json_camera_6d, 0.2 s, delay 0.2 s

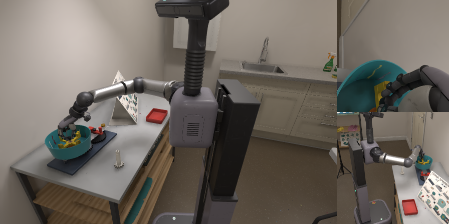R -464 120 863, -4 88 47, -91 16 -39, 9, tips 12 28 104, 20 49 105, 5 51 106, -9 36 47. Base. Camera 688, 3 -88 -47
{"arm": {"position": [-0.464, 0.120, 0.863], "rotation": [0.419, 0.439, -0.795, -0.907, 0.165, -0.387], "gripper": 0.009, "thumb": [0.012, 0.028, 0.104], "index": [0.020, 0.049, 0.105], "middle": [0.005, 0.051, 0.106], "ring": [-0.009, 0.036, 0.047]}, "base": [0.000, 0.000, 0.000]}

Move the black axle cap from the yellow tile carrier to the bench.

{"arm": {"position": [-0.409, 0.160, 0.786], "rotation": [0.419, 0.432, -0.799, -0.906, 0.138, -0.401], "gripper": 0.000, "thumb": [0.013, 0.041, 0.100], "index": [0.018, 0.043, 0.103], "middle": [0.005, 0.042, 0.102], "ring": [-0.009, 0.036, 0.047]}, "base": [0.000, 0.000, 0.000]}
